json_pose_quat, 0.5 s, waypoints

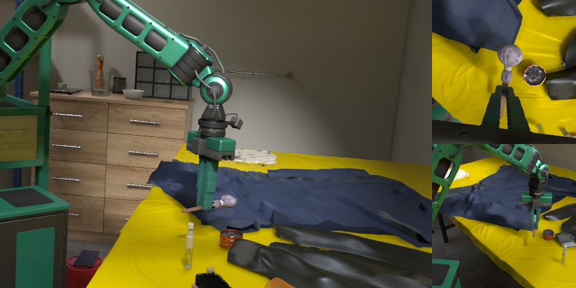R 677 378 839, -1 -3 -100, 100 -6 0, 11. Camera 1672 -498 1220, -73 66 -17, 66 75 8
{"arm": {"position": [0.677, 0.378, 0.839], "rotation": [0.011, 0.727, 0.687, -0.014], "gripper": 0.011}}

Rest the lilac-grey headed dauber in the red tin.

{"arm": {"position": [0.713, 0.355, 0.832], "rotation": [0.012, 0.727, 0.687, -0.013], "gripper": 0.006}}
